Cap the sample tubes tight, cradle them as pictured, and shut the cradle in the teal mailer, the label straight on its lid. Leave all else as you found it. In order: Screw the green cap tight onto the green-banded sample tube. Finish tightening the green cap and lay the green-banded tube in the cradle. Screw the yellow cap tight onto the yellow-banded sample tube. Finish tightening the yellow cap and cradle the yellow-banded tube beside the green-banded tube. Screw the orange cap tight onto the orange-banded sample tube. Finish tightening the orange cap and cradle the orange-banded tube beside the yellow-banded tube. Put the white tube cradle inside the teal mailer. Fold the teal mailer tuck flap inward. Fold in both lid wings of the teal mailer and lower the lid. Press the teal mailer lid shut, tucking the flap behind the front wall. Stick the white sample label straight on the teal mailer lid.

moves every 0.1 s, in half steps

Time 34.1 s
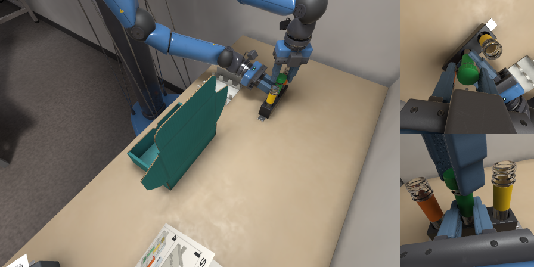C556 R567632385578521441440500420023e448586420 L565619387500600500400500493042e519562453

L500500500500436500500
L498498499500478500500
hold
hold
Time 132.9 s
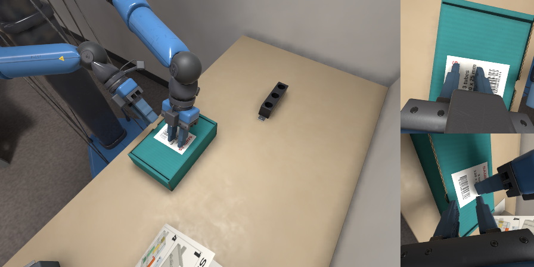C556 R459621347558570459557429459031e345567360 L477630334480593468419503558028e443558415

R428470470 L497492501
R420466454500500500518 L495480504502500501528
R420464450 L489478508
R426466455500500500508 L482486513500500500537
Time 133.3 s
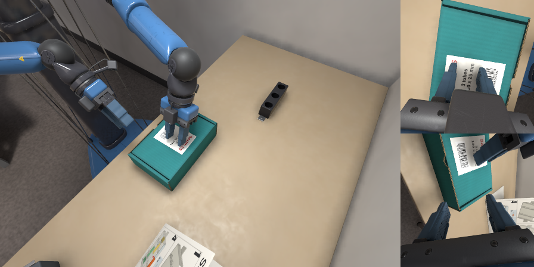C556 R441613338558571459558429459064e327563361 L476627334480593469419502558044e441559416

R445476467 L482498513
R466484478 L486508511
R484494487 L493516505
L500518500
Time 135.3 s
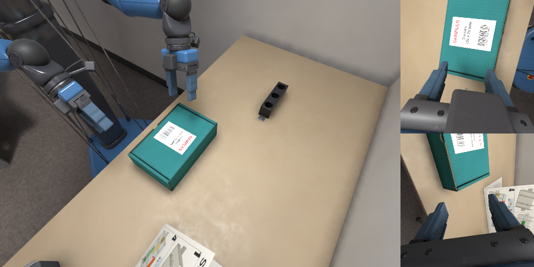C556 R432610333558571459558429459071e319560365 L483609360499589455422528556066e426567441

hold
hold
hold
hold
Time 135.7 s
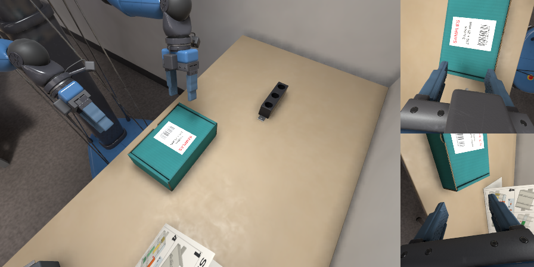C556 R432610333558571459558429459071e319560365 L483609360499589455422528556066e426567441

hold
hold
hold
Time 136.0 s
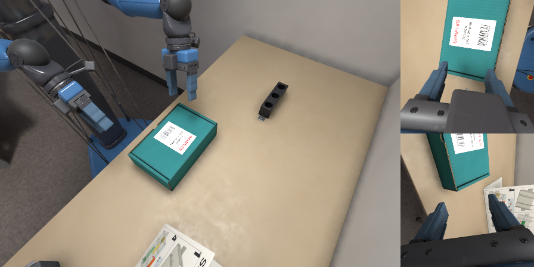C556 R432610333558571459558429459071e319560365 L483609360499589455422528556066e426567441

L500498500
done
